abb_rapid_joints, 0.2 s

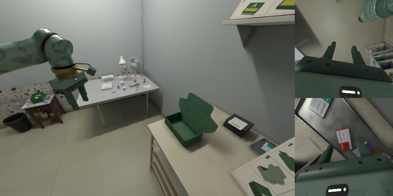R joints 93 84 -117 60 -86 61 -40, 381 -706 906, 22 -4 -97, -12 -99 1, 72. L joints 123 60 -100 103 -117 125 -90, 445 322 1172, 0 1 -100, -100 1 0, 50. Torso joints 362. Base. Head 6 34. Camera 146 9 1418, 82 9 -56, 11 -99 0
T_ROB_R: MoveAbsJ [93.2,83.9,-117.2,59.6,-85.6,61.0,-40.1], vmax, fine, tool0;
T_ROB_R: g_MoveTo 72.0;
T_ROB_L: MoveAbsJ [123.5,59.5,-100.5,103.2,-117.4,124.5,-90.2], vmax, fine, tool0;
T_ROB_L: g_MoveTo 49.7;
Set_torso [362.2];
Set_base [0.0,0.0,0.0];
Set_head [6.1,33.9];

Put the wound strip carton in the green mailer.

T_ROB_R: MoveAbsJ [88.2,81.0,-117.7,56.4,-79.0,56.5,-41.3], vmax, fine, tool0;
T_ROB_L: MoveAbsJ [123.4,59.4,-100.5,103.1,-117.4,124.5,-90.2], vmax, fine, tool0;
Set_base [0.0,-0.2,0.0];
